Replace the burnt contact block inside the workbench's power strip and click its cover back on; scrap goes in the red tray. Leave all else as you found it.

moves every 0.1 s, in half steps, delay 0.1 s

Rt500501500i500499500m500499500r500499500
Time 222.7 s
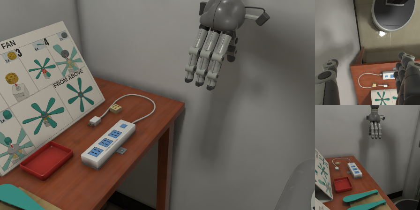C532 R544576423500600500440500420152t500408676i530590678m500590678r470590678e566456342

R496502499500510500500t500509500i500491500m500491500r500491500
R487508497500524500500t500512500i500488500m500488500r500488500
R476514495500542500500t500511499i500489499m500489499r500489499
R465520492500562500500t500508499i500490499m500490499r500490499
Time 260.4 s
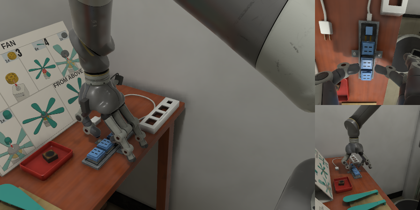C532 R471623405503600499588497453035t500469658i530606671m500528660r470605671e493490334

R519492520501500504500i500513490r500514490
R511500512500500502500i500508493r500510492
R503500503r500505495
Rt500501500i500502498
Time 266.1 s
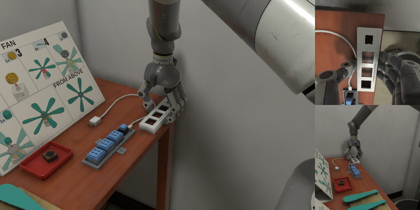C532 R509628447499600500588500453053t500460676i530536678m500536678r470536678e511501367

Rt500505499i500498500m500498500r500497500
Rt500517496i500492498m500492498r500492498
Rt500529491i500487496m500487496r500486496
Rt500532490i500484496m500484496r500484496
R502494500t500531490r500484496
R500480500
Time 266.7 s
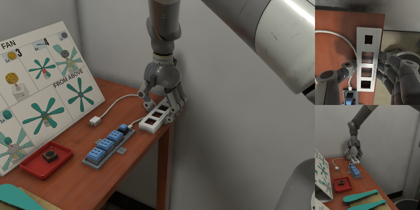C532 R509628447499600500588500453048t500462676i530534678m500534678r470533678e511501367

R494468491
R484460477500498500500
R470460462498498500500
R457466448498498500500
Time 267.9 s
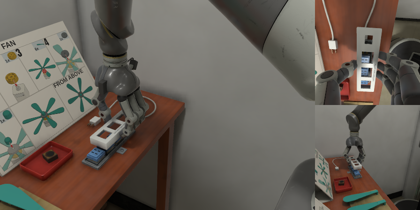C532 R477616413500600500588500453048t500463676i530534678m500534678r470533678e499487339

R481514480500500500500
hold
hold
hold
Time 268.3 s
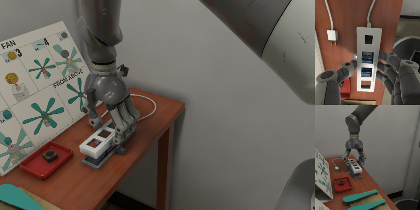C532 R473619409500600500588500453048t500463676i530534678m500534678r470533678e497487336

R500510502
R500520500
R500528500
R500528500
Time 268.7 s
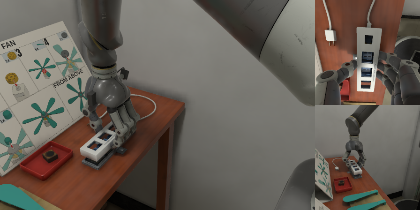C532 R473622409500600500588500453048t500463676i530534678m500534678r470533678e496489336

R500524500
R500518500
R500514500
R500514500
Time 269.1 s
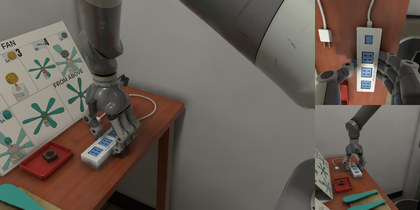C532 R473626409500600500588500453048t500463676i530534678m500534678r470533678e495492338

R500520500
R500526500
hold
hold
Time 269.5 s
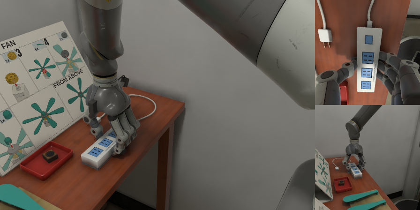C532 R473627409500600500588500453047t500463675i530534678m500534678r470534678e494492339

R500516500
R500508500
R500500500
R500494500
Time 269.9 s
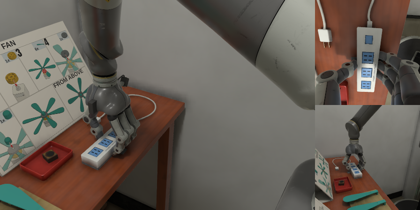C532 R473627409500600500588499453047t500463675i530534678m500534678r470534678e494492338

R500494500
R500494500
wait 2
Rt500515496i500492498m500492498r500492498
R500496500t500499500i500499500m500499500r500499500
R500498500t500499500i500501500m500501500r500501500
R500496500t500497500i500503500m500503500r500503500
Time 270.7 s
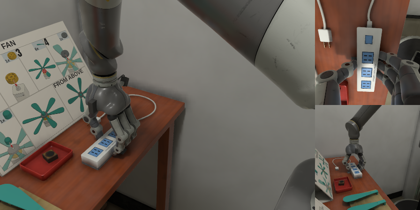C532 R473626409500600500588500453050t500461676i530535678m500535678r470535678e494492338

R500482500t500497500i500504500m500504500r500504500
R502462500t500492500i500508500m500509500r500509500
R505440497t500487500i500513500m500513500r500514500
R513426493t500489500
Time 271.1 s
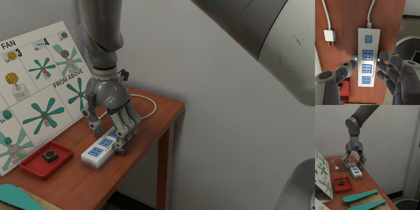C532 R473620409500600500588500453061t500457676i530541678m500541678r470541679e496489337

R531424482
R547428473
R560436467r500501500
R562444467
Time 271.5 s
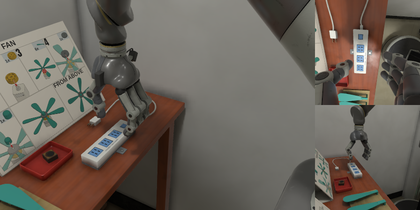C532 R481604404499600500588501453078t500448676i530550678m500550678r470551679e503477330

R549460474
R533474482
R517490492
hold
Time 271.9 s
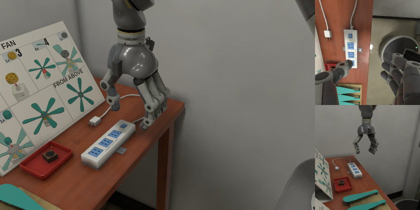C532 R490596399499600500588501453079t500448676i530550678m500550678r470551679e512467324

hold
hold
hold
hold
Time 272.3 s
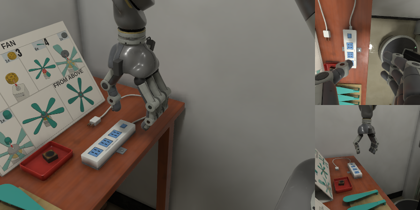C532 R490596399500600500588500453079t500448676i530550678m500550678r470551679e512467324

hold
hold
hold
hold
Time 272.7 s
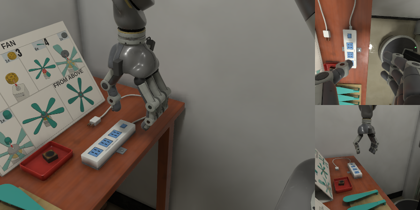C532 R490596399500600500588500453079t500448676i530550678m500550678r470551679e512467324

hold
hold
hold
hold
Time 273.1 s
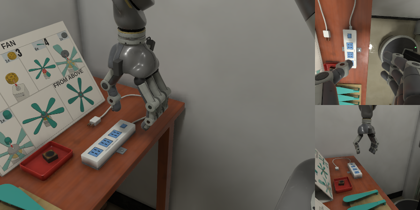C532 R490596399500600500588500453079t500448676i530550678m500550678r470551679e512467324

done
